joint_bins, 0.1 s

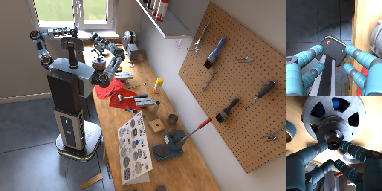R joints 112 14 -94 87 89 -91 -2, 522 -12 179, 37 -10 -92, 26 97 0, 19, tips 19 -18 130, 19 18 131, -19 7 128, -19 -7 128. L joints 114 52 -88 114 -68 103 6, 398 181 200, 2 2 -100, 51 -86 0, 36, tips 19 26 131, 19 -26 131, -19 -26 131, -19 25 131. Torso joints 674. Base. Camera -919 -617 1281, 69 3 -72, 24 -95 19

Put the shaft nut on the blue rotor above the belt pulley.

130 124 125 124 131 125 140 9 128 129 128 128 126 127 128 127 127 128 130 127 128 128 128 128 128 128 128 82 128 128 128 128 128 128 128 128 128 128 128 128 128 128 128 128
